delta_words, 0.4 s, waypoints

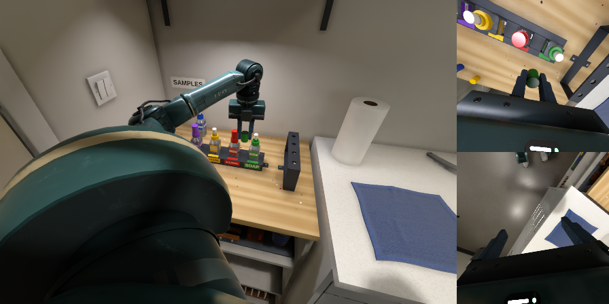R 378 178 3, 0 100 0, -50 0 87, 110. L 57 374 578, -1 100 -1, 100 1 -8, 24. Base. Head 60 38. Camera 1418, 0 61 79, 100 0 0

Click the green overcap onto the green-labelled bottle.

R right 0 L right 42 up 6 away 34 tipaway 0 close 5 B500500500
